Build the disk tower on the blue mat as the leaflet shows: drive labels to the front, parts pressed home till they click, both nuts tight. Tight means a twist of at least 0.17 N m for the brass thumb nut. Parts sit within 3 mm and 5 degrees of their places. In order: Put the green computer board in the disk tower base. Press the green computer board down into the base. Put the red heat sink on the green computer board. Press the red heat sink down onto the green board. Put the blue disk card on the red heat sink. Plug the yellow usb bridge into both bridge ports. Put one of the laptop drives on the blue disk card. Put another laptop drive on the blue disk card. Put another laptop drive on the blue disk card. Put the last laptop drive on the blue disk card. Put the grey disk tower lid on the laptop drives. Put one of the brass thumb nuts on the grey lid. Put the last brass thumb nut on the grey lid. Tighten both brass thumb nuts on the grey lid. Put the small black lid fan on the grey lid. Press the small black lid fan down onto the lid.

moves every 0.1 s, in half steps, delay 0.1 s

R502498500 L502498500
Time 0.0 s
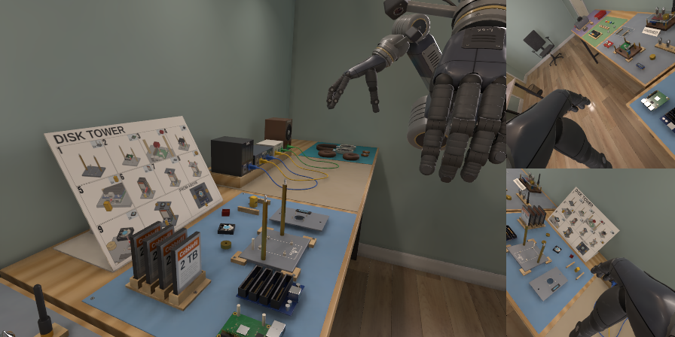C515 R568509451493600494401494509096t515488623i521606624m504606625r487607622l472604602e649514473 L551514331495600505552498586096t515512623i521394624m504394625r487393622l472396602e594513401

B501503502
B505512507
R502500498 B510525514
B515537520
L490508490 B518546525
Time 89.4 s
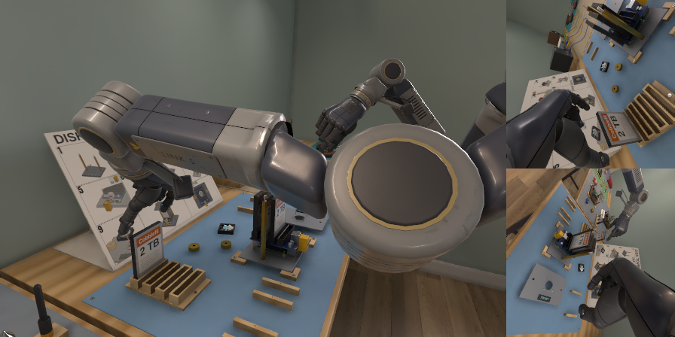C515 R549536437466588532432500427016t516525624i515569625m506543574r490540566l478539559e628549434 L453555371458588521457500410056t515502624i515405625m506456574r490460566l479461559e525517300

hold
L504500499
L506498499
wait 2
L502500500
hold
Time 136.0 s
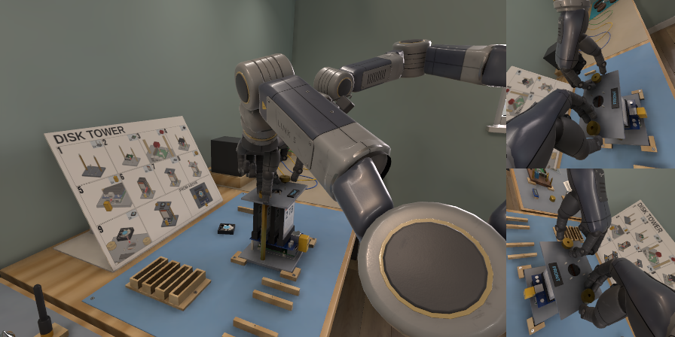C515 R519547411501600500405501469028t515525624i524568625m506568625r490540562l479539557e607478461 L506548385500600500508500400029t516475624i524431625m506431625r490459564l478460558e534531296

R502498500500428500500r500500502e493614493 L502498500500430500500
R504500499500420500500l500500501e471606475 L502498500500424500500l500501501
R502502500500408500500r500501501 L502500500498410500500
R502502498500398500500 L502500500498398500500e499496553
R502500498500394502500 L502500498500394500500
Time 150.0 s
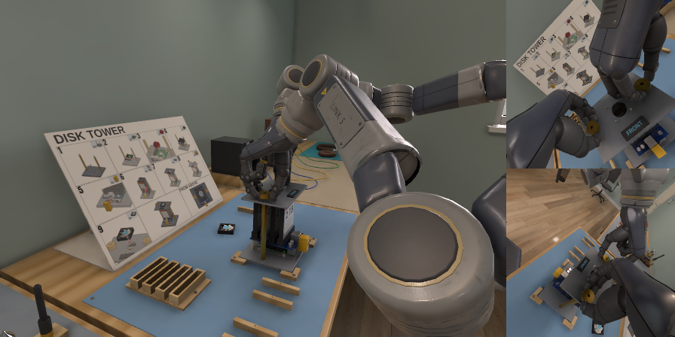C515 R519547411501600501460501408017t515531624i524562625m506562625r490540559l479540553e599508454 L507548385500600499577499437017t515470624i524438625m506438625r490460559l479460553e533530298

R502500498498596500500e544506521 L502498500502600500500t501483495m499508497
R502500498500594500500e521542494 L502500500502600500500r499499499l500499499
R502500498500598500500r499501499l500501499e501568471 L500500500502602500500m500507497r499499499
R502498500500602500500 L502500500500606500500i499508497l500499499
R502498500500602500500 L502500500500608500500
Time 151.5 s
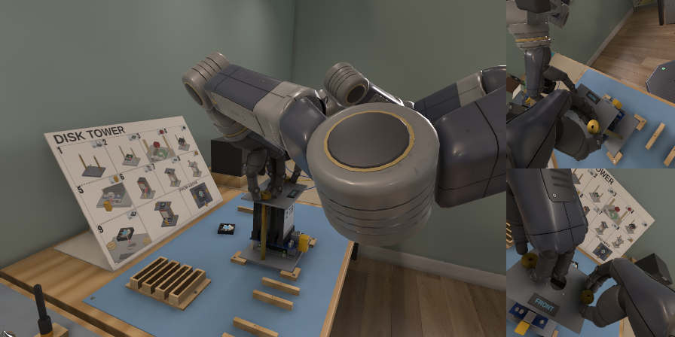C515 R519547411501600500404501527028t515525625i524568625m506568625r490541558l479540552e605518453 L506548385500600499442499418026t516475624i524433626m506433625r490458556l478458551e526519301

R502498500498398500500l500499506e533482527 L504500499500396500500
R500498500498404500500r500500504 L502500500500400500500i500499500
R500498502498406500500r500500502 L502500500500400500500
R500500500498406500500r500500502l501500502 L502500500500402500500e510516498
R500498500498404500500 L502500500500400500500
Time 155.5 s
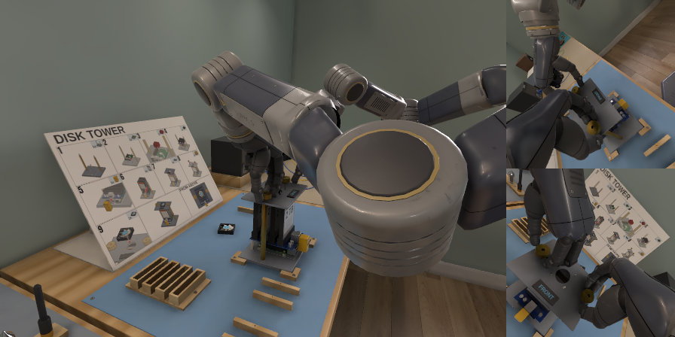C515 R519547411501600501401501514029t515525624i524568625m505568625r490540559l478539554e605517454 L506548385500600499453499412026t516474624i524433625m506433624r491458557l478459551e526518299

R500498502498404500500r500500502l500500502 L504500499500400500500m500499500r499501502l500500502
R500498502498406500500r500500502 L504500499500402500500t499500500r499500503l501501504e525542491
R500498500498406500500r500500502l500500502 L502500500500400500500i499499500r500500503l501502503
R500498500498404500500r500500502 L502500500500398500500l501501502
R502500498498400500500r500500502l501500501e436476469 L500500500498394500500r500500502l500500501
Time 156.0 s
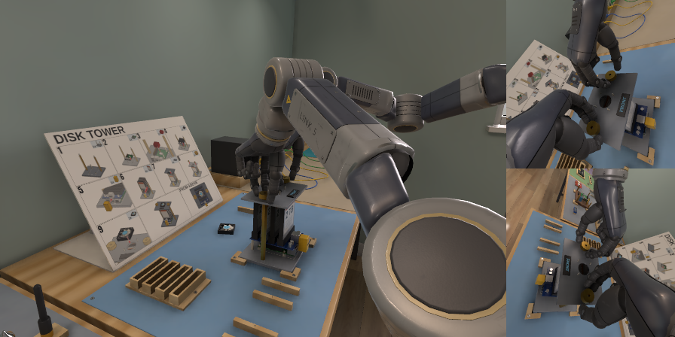C515 R519547411501600500434501425030t515524625i524569625m506569625r490540564l478539558e603513455 L507548385501600500552500415027t516474624i524431625m506432624r490459561l479461556e532530294

R502500498500396502500 L500500500498392500500r500500502l500500502
R502498498500396502500e414450448 L502500500498390500500e492486581
R502498498498408500500t500506500i500495500m500495500 L502498498498402500500t500496500i500504500m501503501r500500503l500500503
R502496500500430500500 L502498498498424500500
R502498500500456500500t500505500i500495500m500495500 L504500497498452500500i500504500m500504500
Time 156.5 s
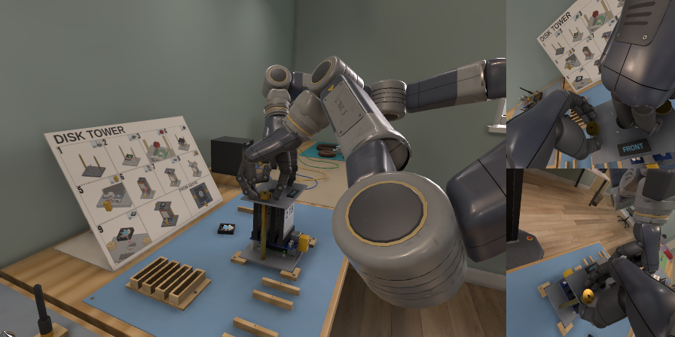C515 R519547411501600500511500401027t515526625i524568625m506568625r490540566l479539559e587504445 L506548385501600501599499486026t515474624i523432625m506433625r490460564l479461558e532528309

R502498500500480500500t500500499i500495500m500495500 L504498497498478500500t500501500i500504500m500505500
Rt500499500i500497500m500495500 Li500504500m500505500
Rt500505499i499498499m500498499 Li500505500m500500499
R502500500t501514497i499496498m500497498r500500498l500500499 Lt500496499i500502499m500502498
R502500500502512502500t502520494i499493497m499494496r500500497l500500497 L502500502500514500500t501488497i499504498m500505497r500500498l501500498e494494489
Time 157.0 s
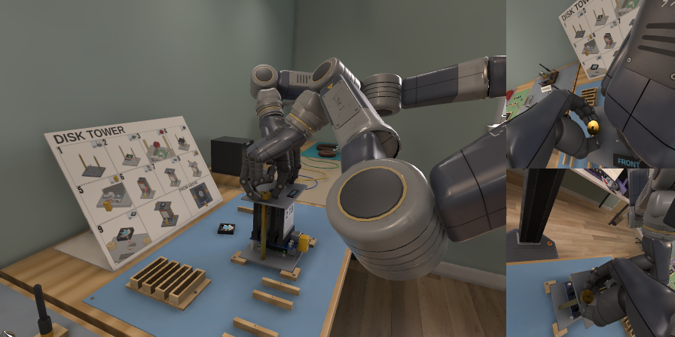C515 R519547411501600499532499405019t515529625i524563625m506563626r490540566l479539559e582502440 L506548385500600500600500508020t515473624i524438626m506437625r490460566l478461560e533527315

R504500499500532502500t502520494i499491497m499492496e525512528 L502500500500534500500t501487497i499505498m500506498r500500497
R504500499500558500500t502518494m499491496r500500497l501500497 L502498498500562500500l501500497
R504500497500584500500r500500497e569532557 L502498500500588500500r500500497
R502498498500598500500m500492497l501501498 L502500500500604500500t500489497r500500497l500500498
R502498500500602500500r500500497l500500498 L502500500502608500500l500500498e501500425
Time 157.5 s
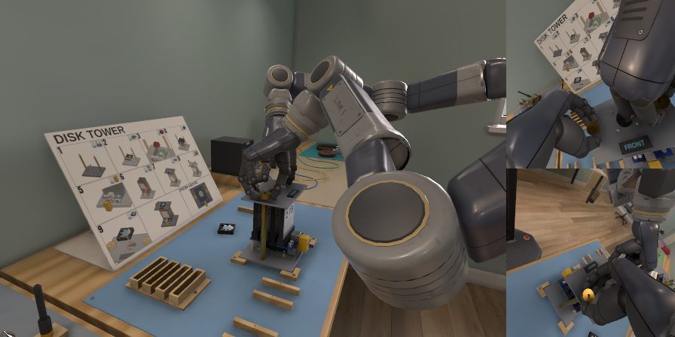C515 R519547411500600500491501400016t515531624i524562625m506562625r490540562l479539555e592506449 L506548385501600499594499465017t516471624i524438625m506438624r490460562l479461557e531528304

R502500498500600500500 L502498500502606500500t500487496i499506498m499506498r500500497l500500498
R502498498500596502500r500501497l500500498 L502498498502602500500t500486496m499507498l500499498
R502498498500594502500e536522510 L502500500502600500500t501484495i499507498m500508497r499499497l500499498
R502500498498596500500e515558481 L502500500502602500500t501483495i499508498m500509497l500499498
R502498498498598500500r499501498l500501499e494564467 L502498500502604500500t500483495m500508497l500499498
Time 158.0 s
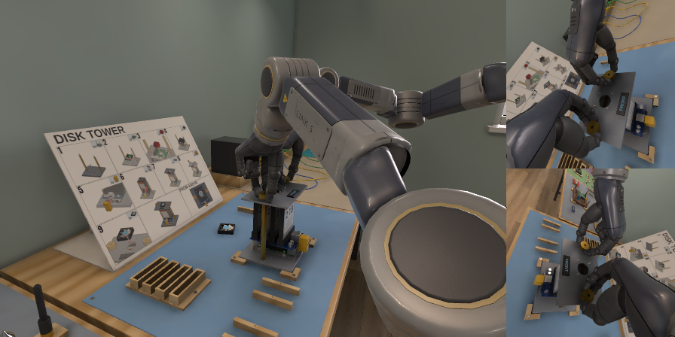C515 R519547411500600501411501455016t515531624i525562625m506563625r491541558l479540552e609517456 L506548385500600499514499401016t516470624i524438625m506439625r490459558l479460553e529524292

R502498498500602500500 L502498500500608500500r500499499
R500498498502602500500 L502500500500610500500
R500498498502604500500r500502499l500501499 L502500500502610500500
R500498500502598500500t502512497i498494499m500494498r500501500l500501500e432484461 L502498500502602500500t499489497i499505498m500505498
R500498500502578500500t500503500i500499500m500499500r500499500l500500501 L504498499500582500500t500497500i500501500m500501500
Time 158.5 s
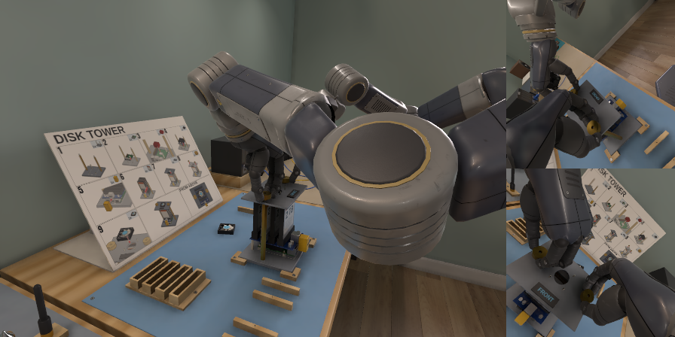C515 R519547411500600500407500537017t514531624i524562625m506563625r490542556l478541551e602522449 L506548385500600500430500428016t516470624i524438625m506439625r490458557l478459551e524514306

R502498500502548498500t500499500i500501500m500501500l500499501 L504498499500550500500t500501500i500499500m500499500
R504498499500502498500t501499500i501503500m500503500 L504498499498502500500t500502500i500498500m500498500
R502500500500460498500t501498500i500504500m500504500e527496526 L504500497498458502500t499503500i500497500m500496500
R502500500502426498500t501498500i500504500m500504500 L504500497498422502500t499503500i500497500m500496500e502544420
R504500499502406498500t500498499 L504500497498400500500
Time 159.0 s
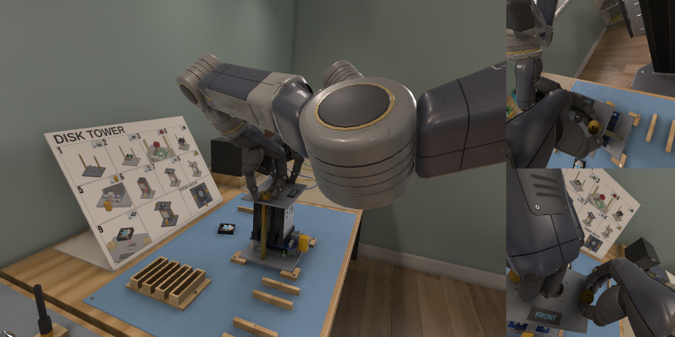C515 R519547411500600499419500558023t514527625i525565625m506566625r490541556l478540552e597520446 L506548385500600500415500447022t517473624i524435625m506436625r490458557l478459551e524510313

R504500499500398500500 L504500497500392500500i500497500m500497500r500501502l500501502
R502498500498398500500i500501500r500499502l501500502 L502500498500392500500r500501504l500501503
R502498502498400500500r500499506l501499504e522488518 L502500500500394500500e521534446
R500500502498400500500i499501500l501499503 L504500501500396500500e524538473
R500500500498402500500t501499501m500501500l501499505 L504500499500396500500i499499500e527542501
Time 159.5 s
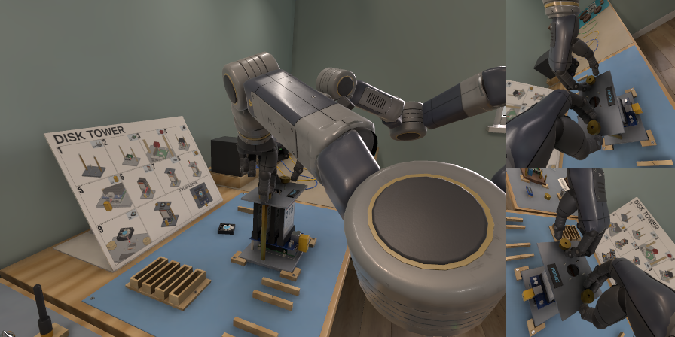C515 R519547411501600501408501462028t514525624i525568625m506568625r490540560l478540555e609517455 L506548385500600499506499400028t516475624i524432625m506432625r490459560l478460554e530526291

R500498500498402500500r500500502 L502500500500396500500
R502498500498400500500r500500502l500500503 L500500500500394500500l501500501
R502498498498398500500r500500502 L500500500500392500500r500500502
R502498498500398500500r500500502l500500501 L502500500498390500500l500500501e493490574
R502498498500400502500t500505500i500496500m500496500r500500502 L502500498498394500500t499496500i500504500m500504500r500501505l500501505e488476581
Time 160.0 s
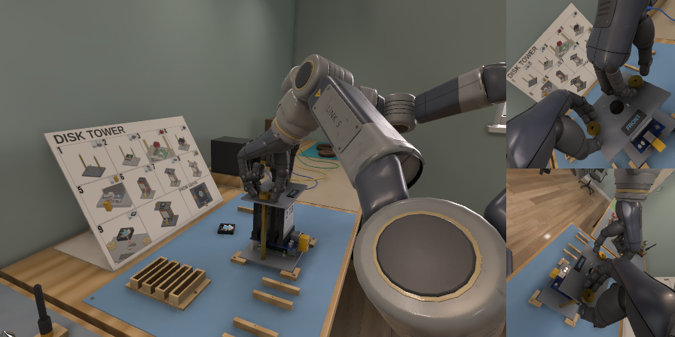C515 R519547411501600500467500406029t515524625i524568625m506569625r490540564l478539559e597513450 L506548385501600501581500442028t516475624i523431625m506432625r490459561l479460555e533530298

R502498498500418502500t500506500m500495500 L502498498498414500500i500505500
R502498498500442500500t500506500i500495500m500495500 L504498497498438500500t499496500i500505500m500505500r500500503
R504498499500470500500t500501500i500495500m500495500 L504498497496466501500t500501500i500505500m500505500
R504498499500490500500i500495500m500495500 L502498500498488500500t500501500i500505500m500505500
Rt500503499i500499500m500499500 Li500503500m500499500
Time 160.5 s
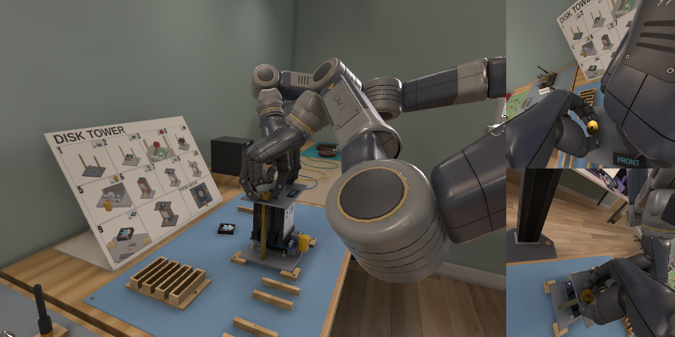C515 R519547411500600499531499405020t515528625i524563626m506563626r490540566l478539559e582504439 L506548385500600500600500507020t515473624i524437626m506437626r490460566l478461560e532527315

R502500500t500511497i499497499m500497498r500500499 L504500499t501492499i500502499m500502499r500500499l501500499
R502500500502504500500t501518495i499494498m500495497r500500497l501500497 L504500499498504500500t501485496i499505497m500506497r500500497l501500497
R502500500502522500500t502522493i499491497m500492496 L504500499500522500500
R502500500500544502500t502520494r500500497e535520534 L502500500500548500500i499507498m500507497r500500497l501500497e492502455
R504500499500572502500i498491497m500491496r500500497l501501497 L502498498500576498500r500500497l501500497
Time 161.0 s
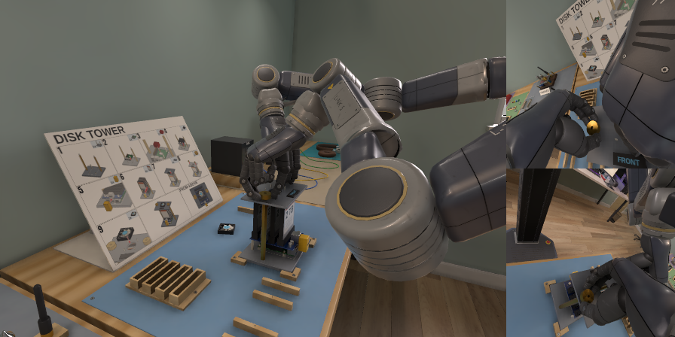C515 R519547411501600500525500403017t515530624i524562626m506563625r490540563l479539557e583505440 L506548385500600500600500501017t515470624i524438625m506438625r490460564l479461558e532527313

R504500499500592500500 L502498498500598498500t501488497r500500497
R502500500500600500500r500500497l500500498e577540545 L502500500502606500500t501487497i499507498r500500497l500500498e502506418
R502500500500602500500t503519494r500501497l500500498 L502500500502608500500t500485496i498508498m500508497r500500497l500500498
R502498500500602500500 L502498498502606500500t501483495i498509497l500500498
R502500498500600500500 L502500498502604500500t501482495m500509497r500499498l500499498
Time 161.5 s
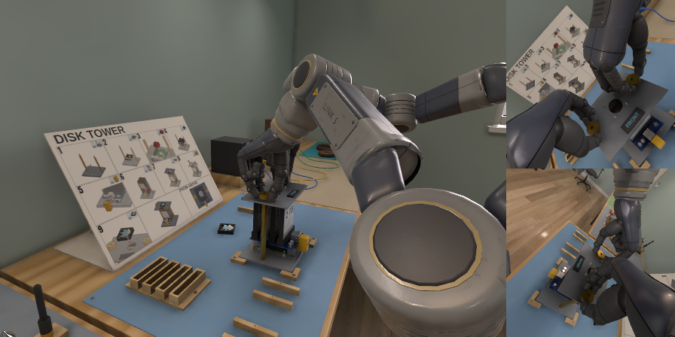C515 R519547411501600501446501416017t515530624i524562625m506562625r490540559l479540554e602514453 L506548385501600499565499424017t516470624i524439625m506438625r491460559l479461554e531528294

R502500498500598500500r500501498l500501498e526532497 L502500500502604500500
R502498500500598500500 L502500500500604500500r499499499l500499499
R502498500500600500500 L502500498500606500500
R502500498500602500500m499492497r499501499l500501499 L502498498502608500500t500482494r499499499l500499499
R502498498500604500500 L502500500502610500500
